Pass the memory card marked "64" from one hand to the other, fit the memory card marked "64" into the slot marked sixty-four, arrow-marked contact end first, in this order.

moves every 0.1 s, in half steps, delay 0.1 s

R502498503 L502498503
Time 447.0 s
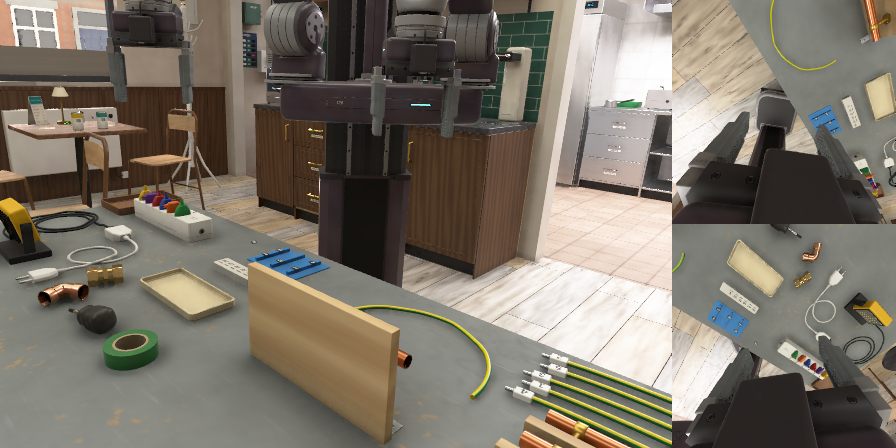C517 R429511450500600500400500493094e458409493 L529520430500600499400500494094e552419480

E510500
E532499
E556499
E566499
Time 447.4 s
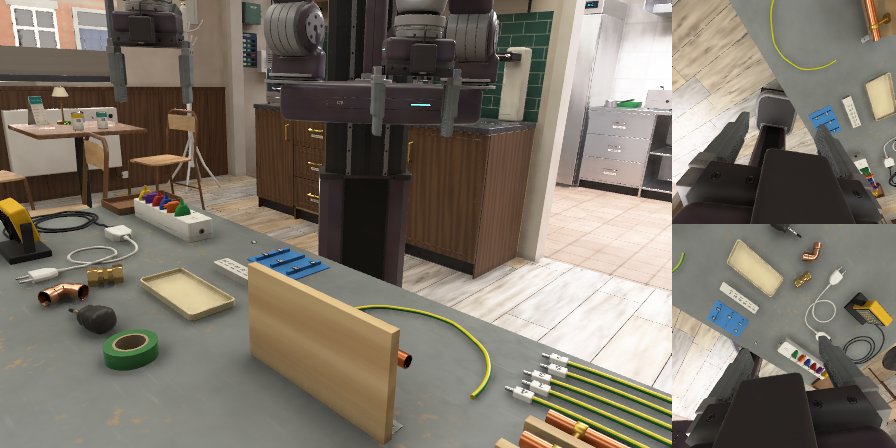C517 R429511450500600500400500493094e458409493 L529520430500600499400500494094e552419480

E552499
hold
hold
hold
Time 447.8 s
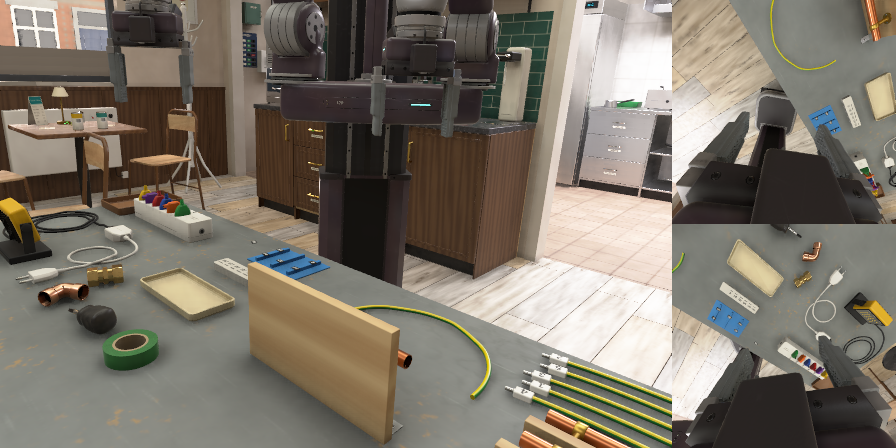C517 R429511450500600500400500493094e458409493 L529520430500600499400500494094e552419480

hold
hold
hold
R502498501
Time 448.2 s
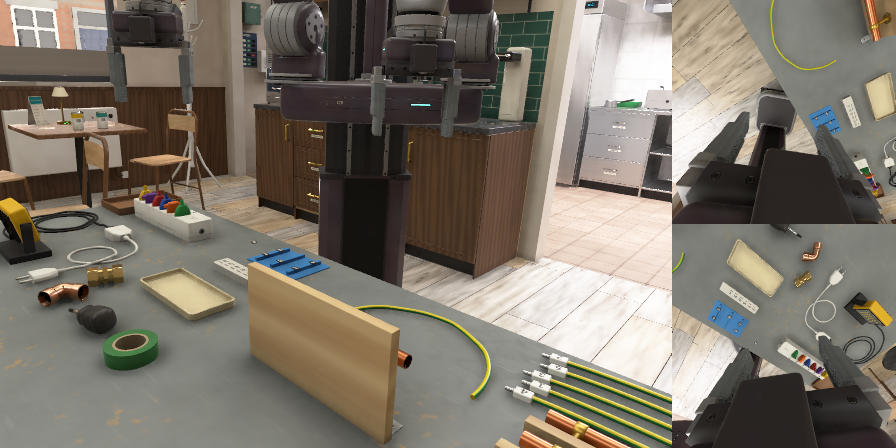C517 R429511450500600500400500493094e458409493 L529520430500600499400500494094e552419480

R502504501e500508500 L502506501e499508498
R502518501e500522500 L502520501e499522498
R502532501e500534500 L502532501e500536500
R501538502e500540500 L501536502e501540502
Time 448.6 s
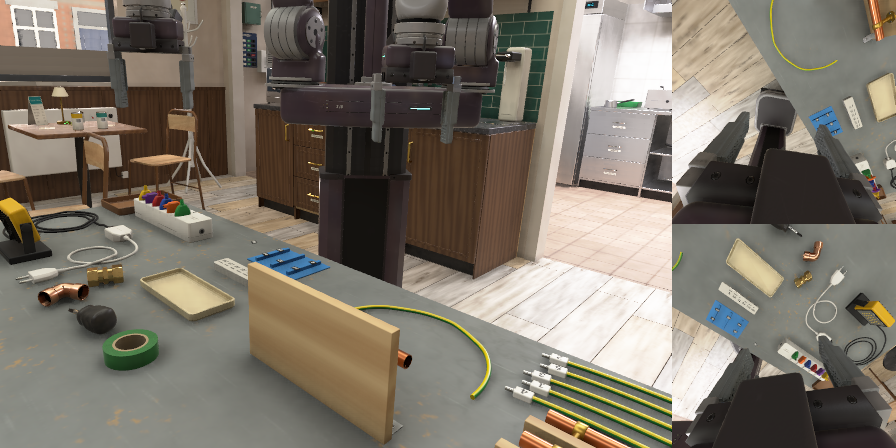C517 R429515450500600500400500493094e458411493 L530523430500600500400500494094e552422480

R501530502e500534500 L501530502e501534502
R503514503e500518500 L503516503
hold
hold
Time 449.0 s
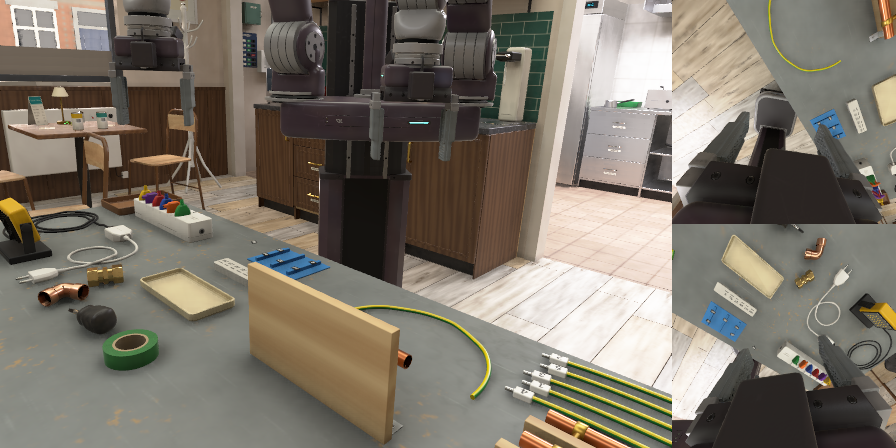C517 R429520450500600500400500493094e458417493 L529529430500600499400500494094e552428480

hold
hold
R490498511500504500500 L485510512500508500460
R479498524500510500500 L468522527500518500460
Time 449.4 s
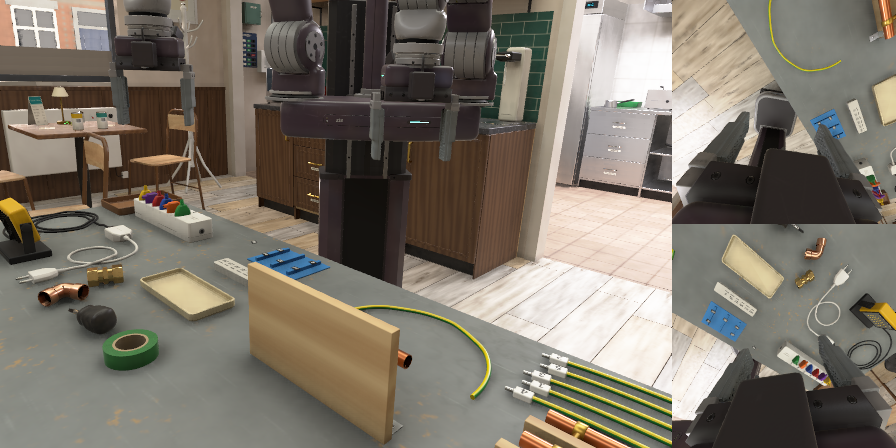C517 R429520450500600500400500493094e458417493 L529529430500600499400500494094e552428480

R468498535500516500500 L449534542500528500460
R460498544500520500500 L437540552498534501490
R456498547501520502500 L434544555500536500500
R458498546501520502500 L435544552501538502500
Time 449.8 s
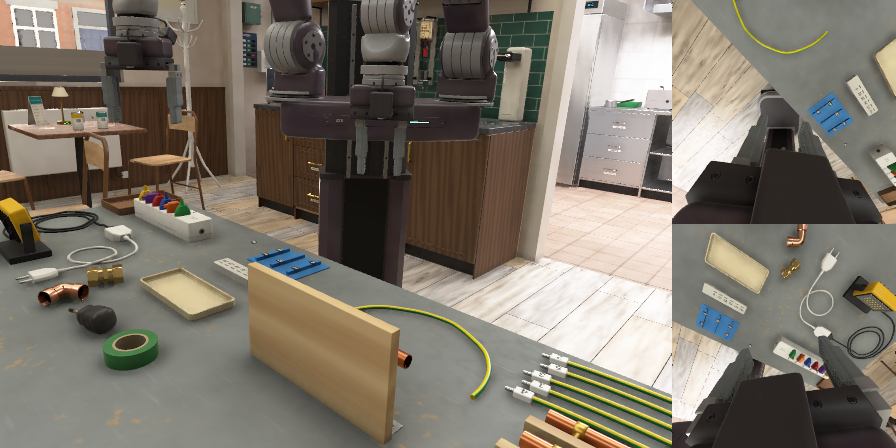C517 R421520458501600500400501506094e455417496 L517537439501600499401501516046e545431481

R458498546501520502500 L435546552501538502500
R460496544500520500500 L435546552501536502500
R468496535500516500500 L434546555501536502500
R479498524501510502500 L432546555501538502500
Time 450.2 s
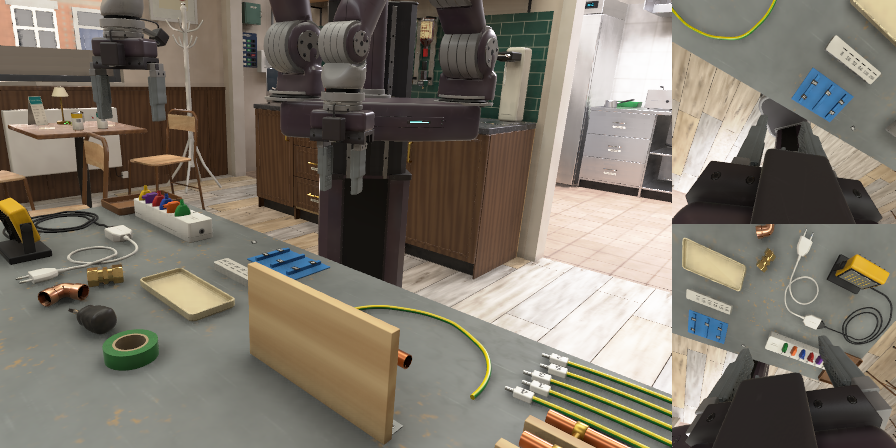C517 R411520467501600499402501521094e452417500 L502548450501600500410501543046e534437483

R491498515 L432546555501538502500
R500498506501502502500 L432548555501538502500
L431546553501536502500
R502498501 L430546556501536502500
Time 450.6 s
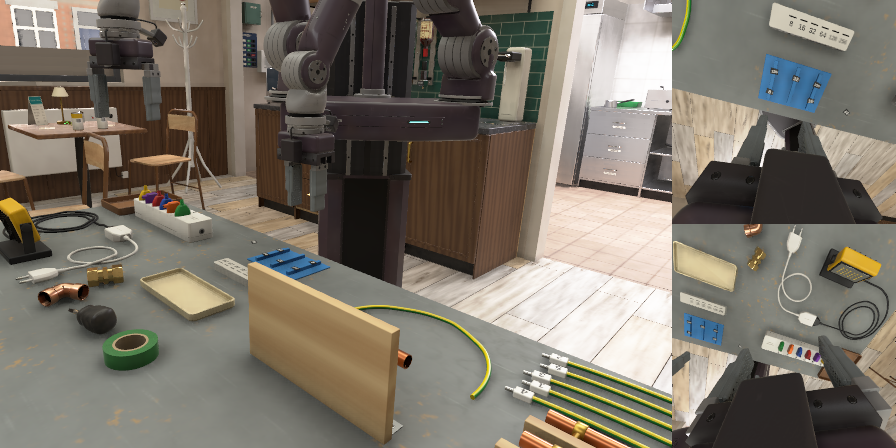C517 R409520469500600499403500524094e450417501 L487558462501600500426501567046e522445487

L430546558501536502500
L429548560501536502500
L429548560501536502500
L433544559499532502500
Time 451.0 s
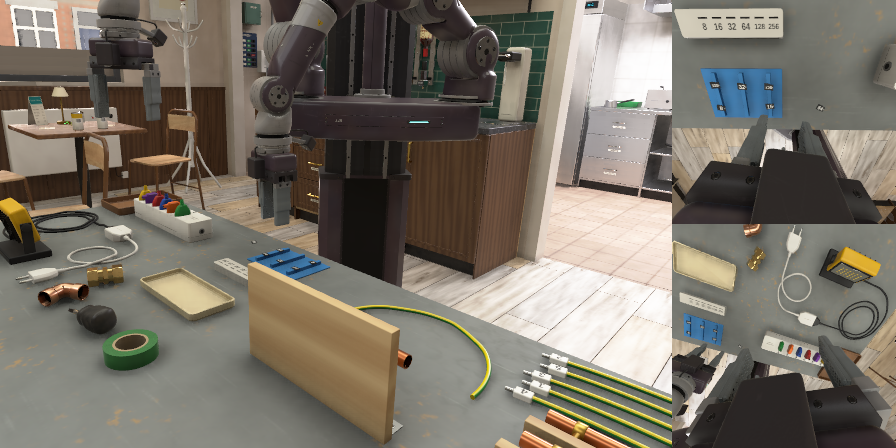C517 R409520469499600500403500524094e451417501 L471569474501600500446501584046e511456494

L446534547499524504500
L464524534501516504500
L482510517
hold
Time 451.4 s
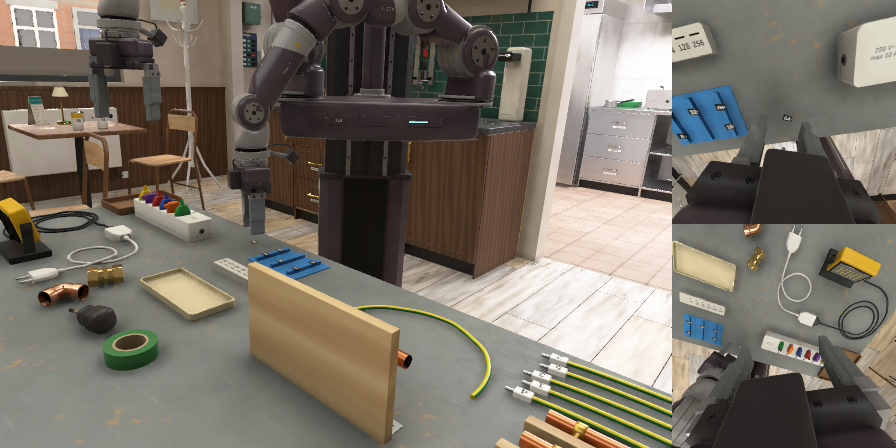C517 R409520469500600500403500524094e451417501 L461576483500600500460500592046e504466500

hold
L500498500500500500500
hold
hold
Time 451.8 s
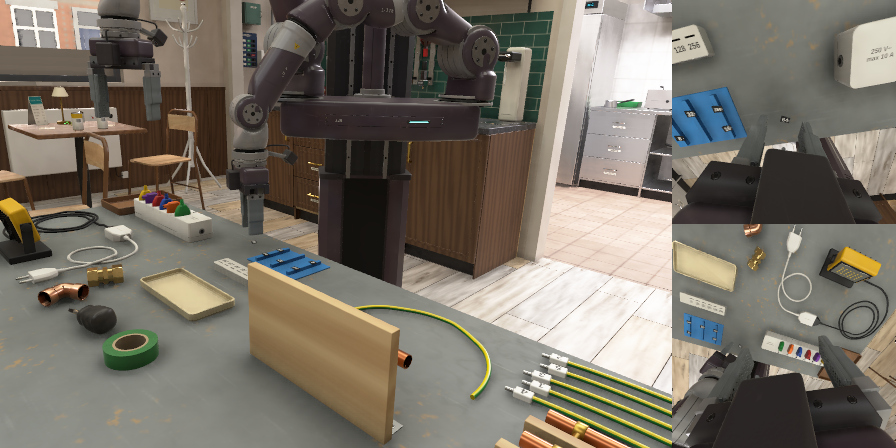C517 R409520469500600500403500524094e451417501 L460576483500600500460500592046e503467500

hold
hold
hold
R504496501 L504498501
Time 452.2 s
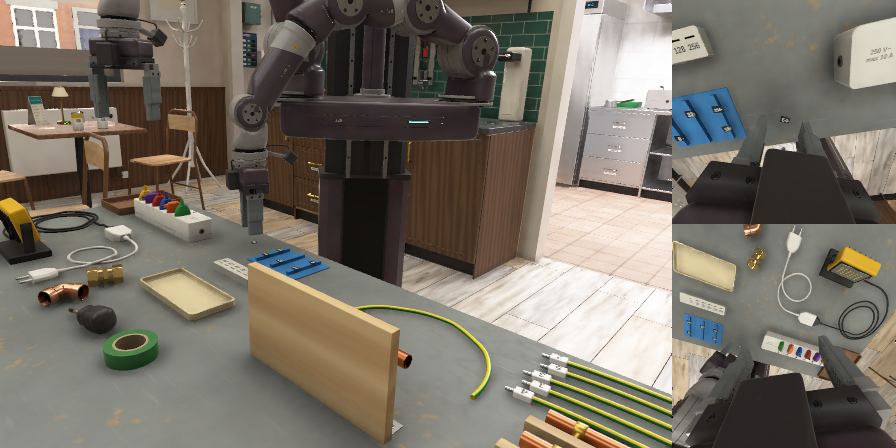C517 R409520469500600500403500524094e451417501 L460576483500600500460500592046e503467500

hold
hold
L502496501
hold
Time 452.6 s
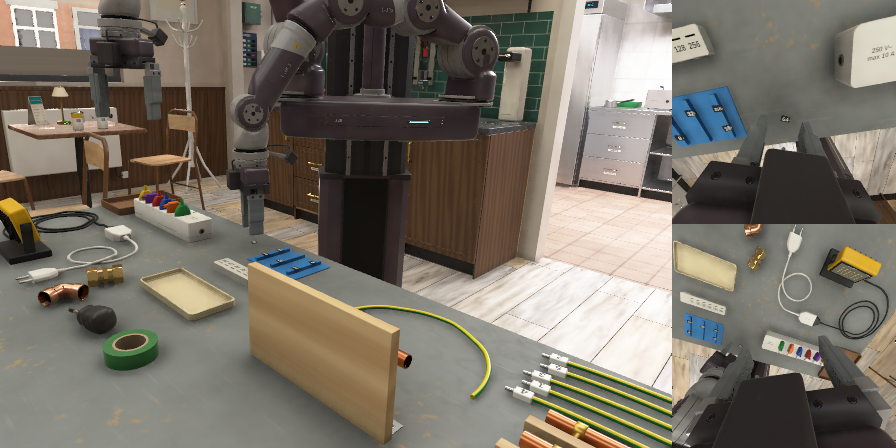C517 R409520469500600500403500524094e451417501 L460576483500600500460500592046e503466500

L501500502500500500473
L497510503498504501500
L494516502498506501500
L494514502498506501500
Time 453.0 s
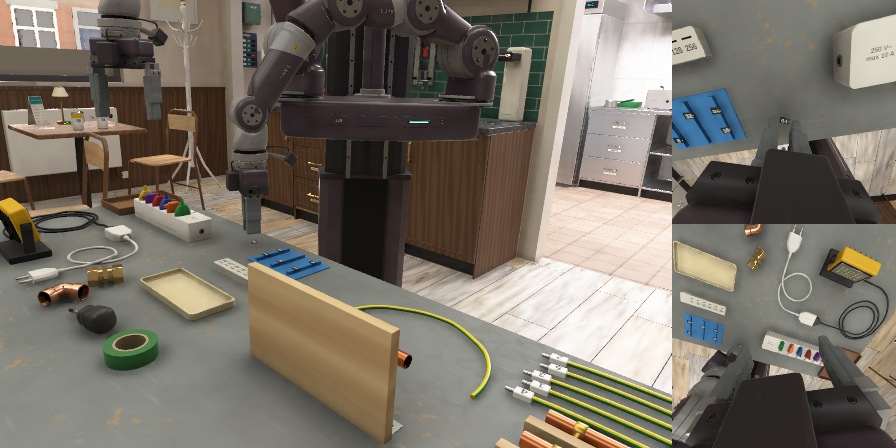C517 R409520469500600500403500524094e451417501 L460577483500600499462501593019e503467501

L496508501
L501512502
L502516501
L502514501
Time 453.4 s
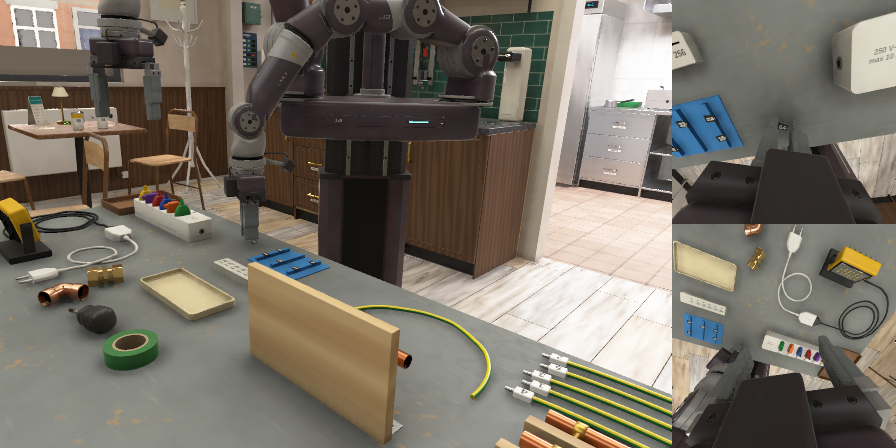C517 R409520469500600500403500524094e451417501 L459581484500600499464501593019e502470501

L502510499
L502506501
L502504501
hold
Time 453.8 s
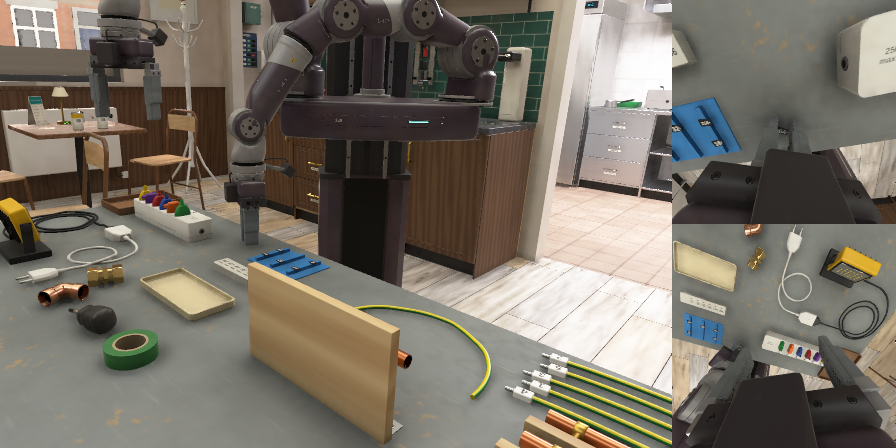C517 R409520469500600500403500524094e451417501 L459583484500600499464501593019e502473501

hold
L502500499500500500496
hold
hold
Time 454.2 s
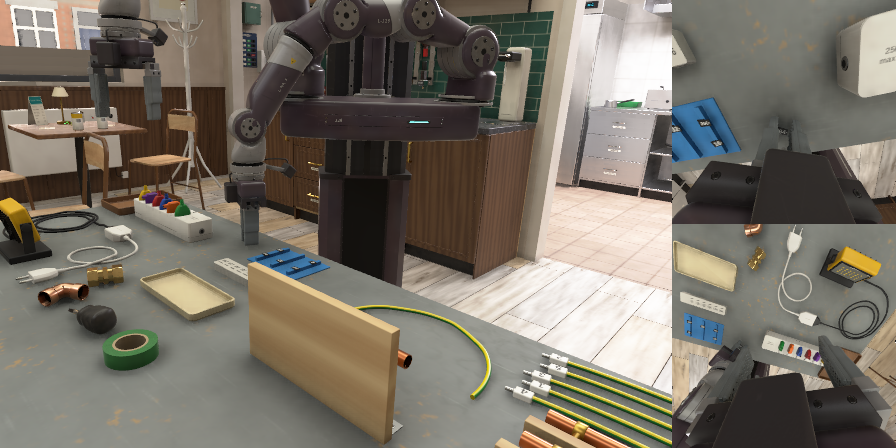C517 R409520469500600500403500524094e451417501 L459583483500600499464501593015e502473501

L502500501
hold
hold
L502502501
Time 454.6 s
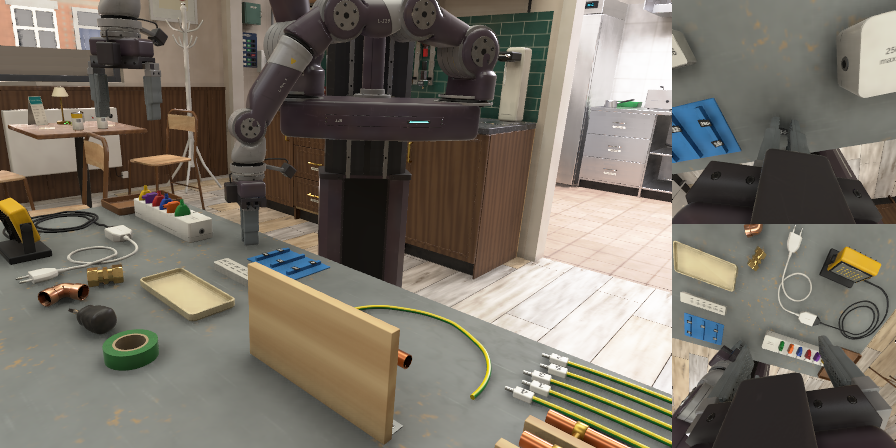C517 R409520469500600500403500524094e451417501 L459583483500600499464501593015e502473501

hold
L502504501
hold
hold
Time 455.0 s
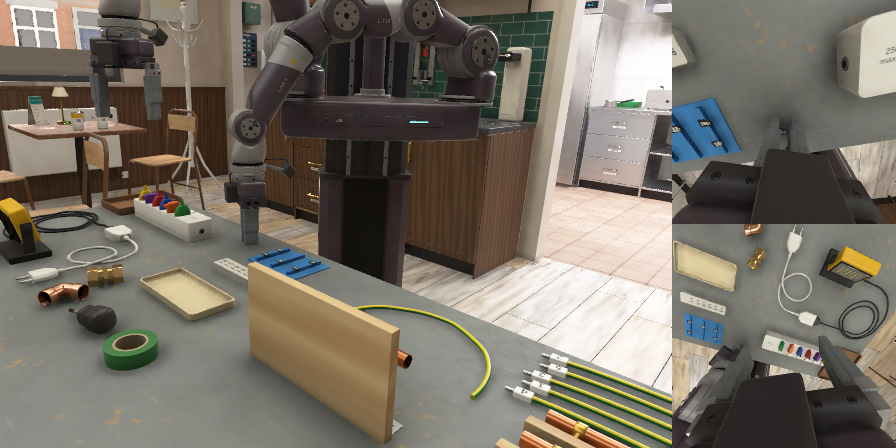C517 R409520469500600500403500524094e451417501 L459583483500600499464501593015e502473501

L502502501
L502500501
L502498501
L502494501
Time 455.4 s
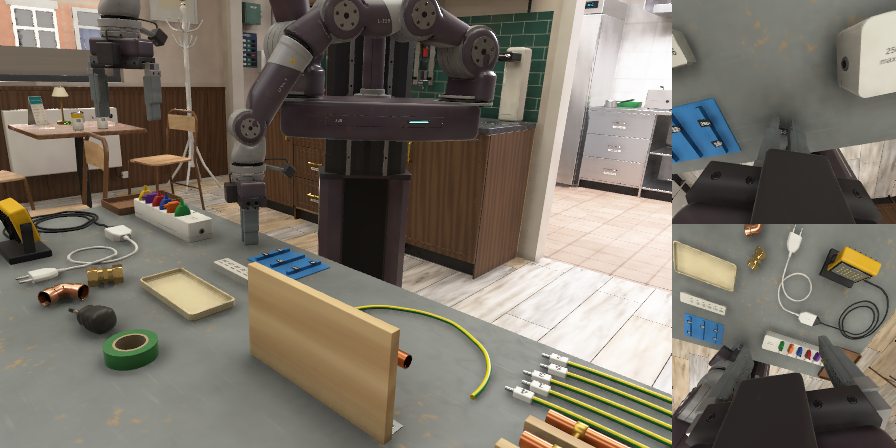C517 R409520469500600500403500524094e451417501 L459583483500600499464501593015e502473501

L502490501
L502488501
L502488501
L502486501
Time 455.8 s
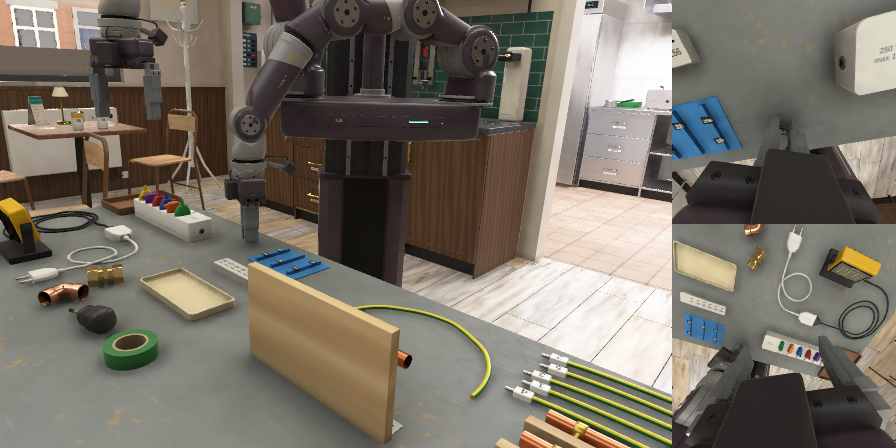C517 R409520469500600500403500524094e451417501 L459581484500600499464501593015e502471501

L502484499
L502488499
L502494501
hold
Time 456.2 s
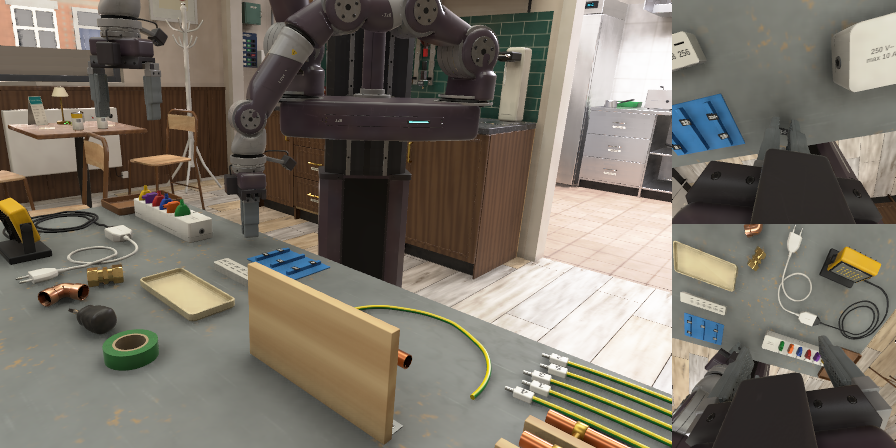C517 R409520469500600500403500524094e451417501 L459579483500600499464501593015e503469501

hold
L505498497500498500500
L512498491500496500500
L517498485501492502500
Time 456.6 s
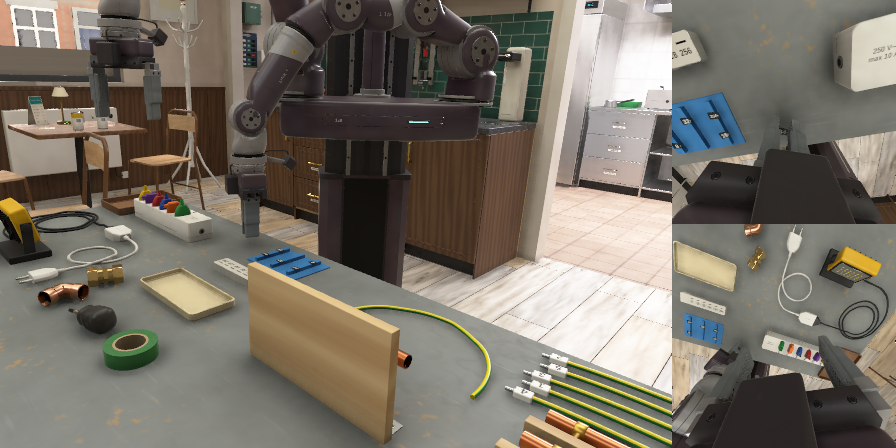C517 R409520469500600500403500524094e451417501 L460579483500600499463501593015e503469501

L520498480501490502500
L522498480500490500500
L522500480499490498500
L524500481498490499500
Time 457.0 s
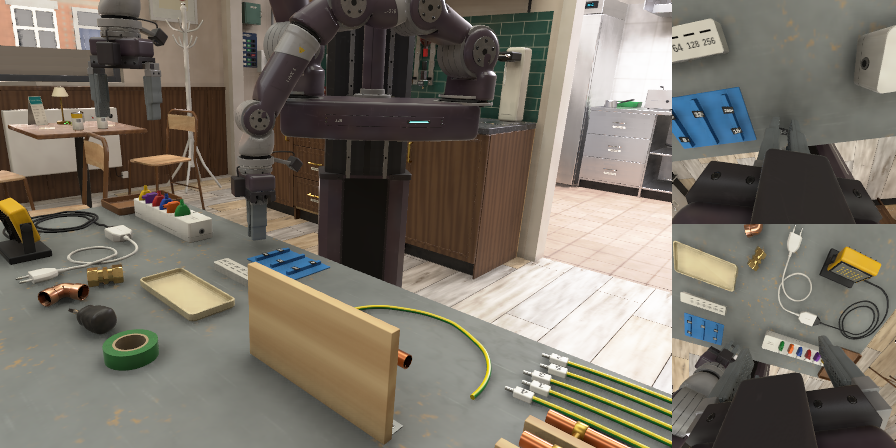C517 R409520469500600500403500524094e451417501 L464579479499600499456501590015e505468498

L524498481498490501500
L522498482500490500500
L522498480500490500500
L522498480500490500500
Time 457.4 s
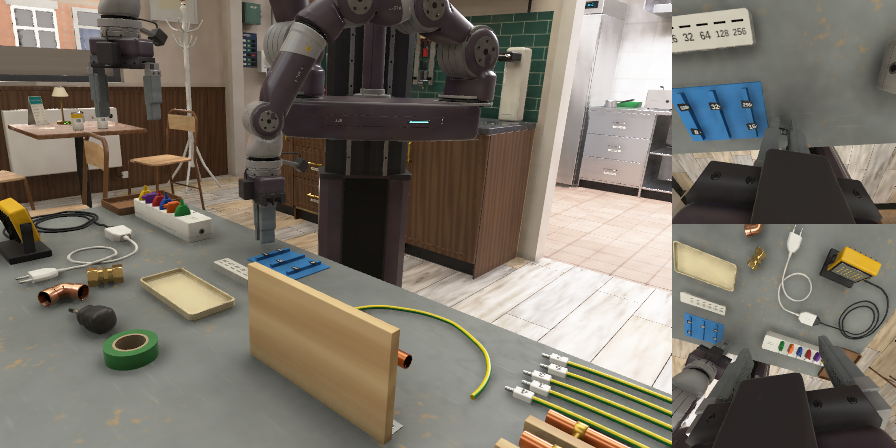C517 R409520469500600500403500524094e451417501 L468579474500600499450501586015e507466495

L522498482500490500500
L522498480500490500500
L522498480500490500500
L522500482500490500500
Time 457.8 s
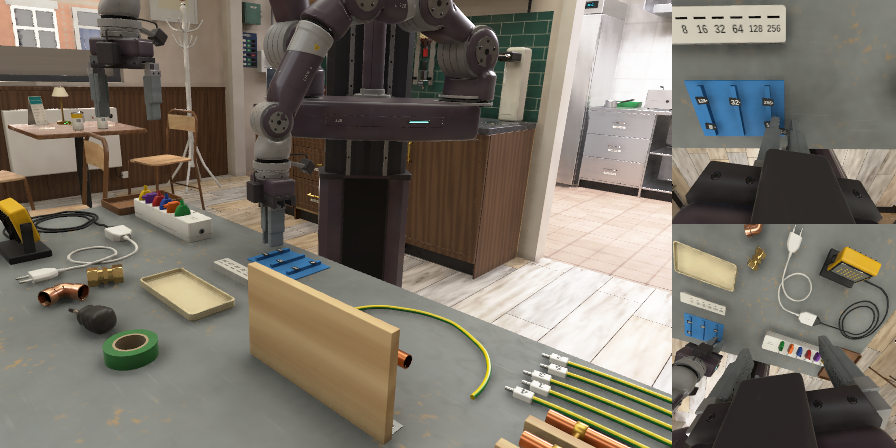C517 R409520469500600500403500524094e451417501 L473578469500600499443501582015e509465491

L522500482500492500500
L522498482498492501500
L522498480498490499500
L522498480499490498500
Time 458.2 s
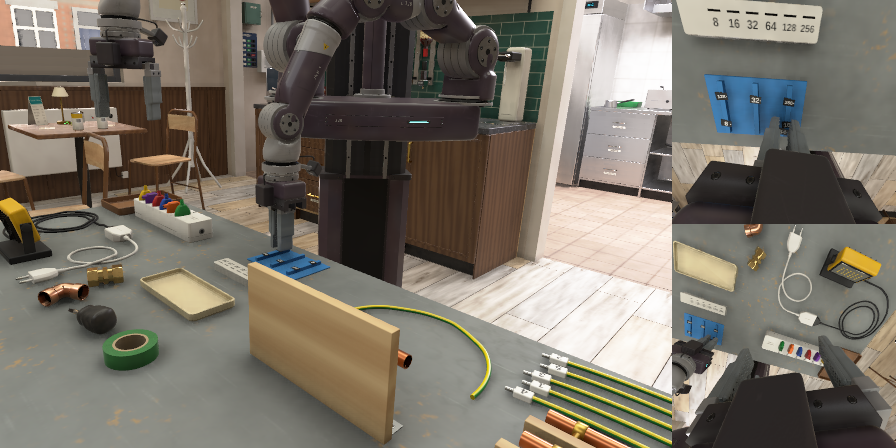C517 R409520469500600500403500524094e451417501 L477579465500600498438501578015e511465488

L522498480500490500500
L522498482500490500500
L522498482500490500500
L517498487500492500500
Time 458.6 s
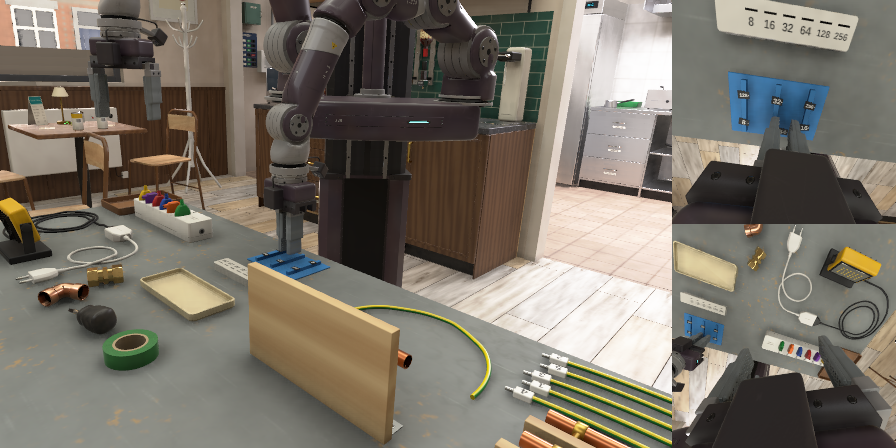C517 R409520469500600500403500524094e451417501 L482579460500600499432501573015e514464485

L512498491500494500500
L507498496
hold
hold
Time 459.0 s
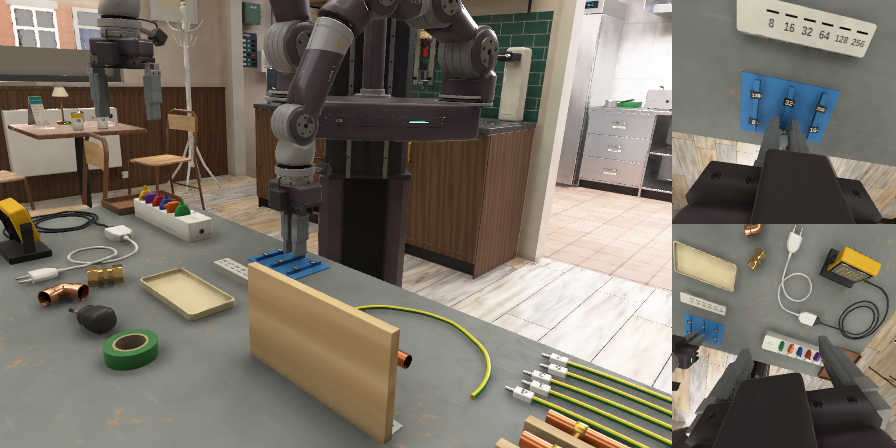C517 R409520469500600500403500524094e451417501 L484579458500600499429501570015e515464483

hold
hold
hold
hold
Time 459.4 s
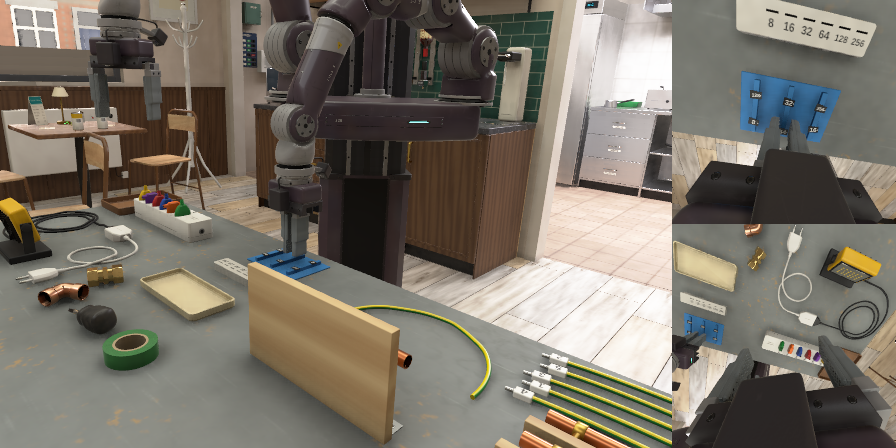C517 R409520469500600500403500524094e451417501 L484579458500600499429501570015e515464483

L502502501
L501504502
L501504502
L501504502
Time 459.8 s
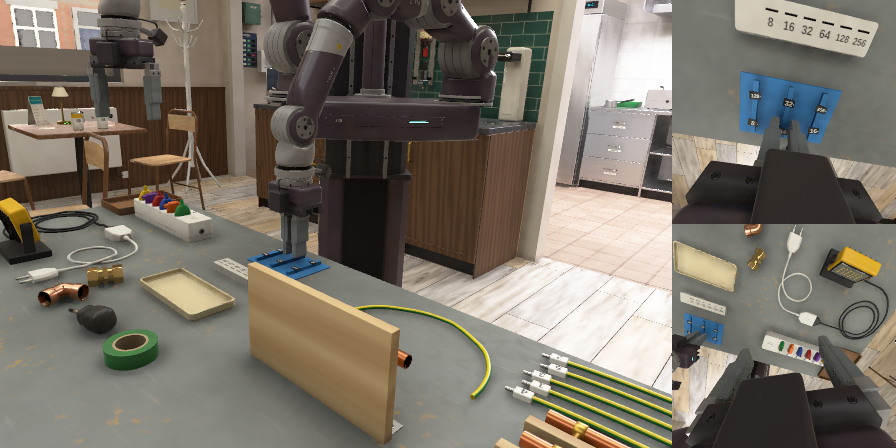C517 R409520469500600500403500524094e451417501 L484579458500600499429501570015e515464483

L502504501
L502502501498500501505
hold
hold
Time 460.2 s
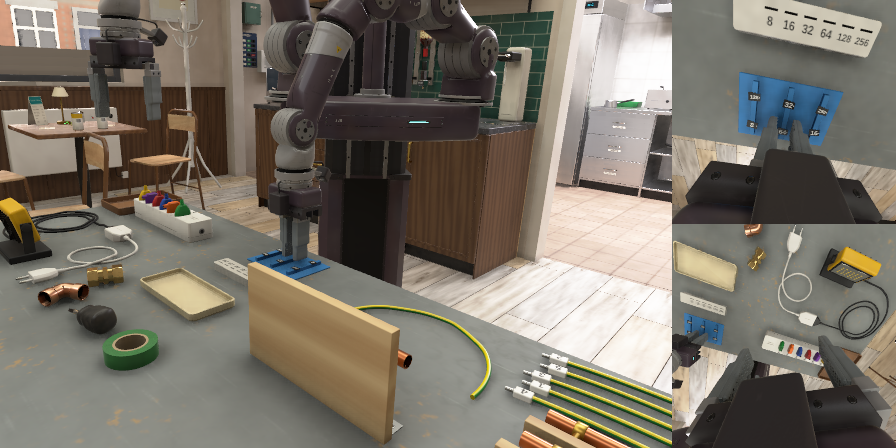C517 R409520469500600500403500524094e451417501 L484580458500600498429501570020e515465483

hold
hold
hold
hold
